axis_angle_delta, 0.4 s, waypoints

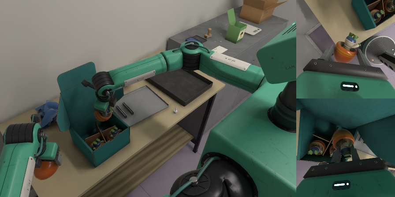R 651 111 189, 25 -15 -96, 48 -84 26, 30. L 544 425 229, 22 -12 -97, -67 -74 -6, 76. Base. Camera 31 467 906, 52 -52 -68, -68 -74 4

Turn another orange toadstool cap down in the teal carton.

right position: 0.0 0.0 0.9; rotation: -0.37 0.12 0.92 16.9; gripper: 2.0
left position: 0.0 0.0 0.0; rotation: 0.76 0.57 0.30 0.3; gripper: 6.8
base: 0.0 0.1 0.0
